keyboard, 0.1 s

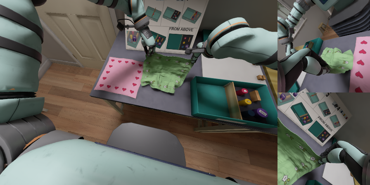R 239 350 314, 0 100 0, 31 0 95, 0, tips 12 36 106, 18 43 106, 3 39 106. L 30 349 362, 3 100 3, -67 -1 74, 0, tips 11 -31 105, 16 -42 105, 3 -39 106. Base. Head 13 54. Camera 490, -4 91 40, 100 5 0

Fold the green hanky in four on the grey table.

R> d3 f9 w14 L> d3 f9 w14 i2
